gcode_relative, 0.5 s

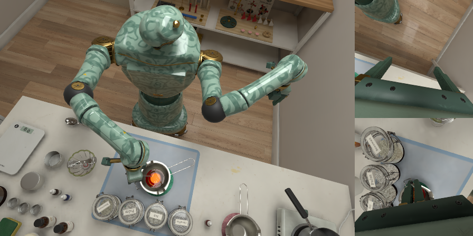R 663 -42 141, 16 -15 -98, -92 -37 -9, 5. L 318 473 240, 0 0 -100, 0 100 0, 110. Base. Camera 781 82 913, -45 4 -89, -8 99 9

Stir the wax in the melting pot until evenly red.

T1 G91 G1 X9.5 Y45.4 Z-0.2 A0.0 B0.0 C0.0 S0.0
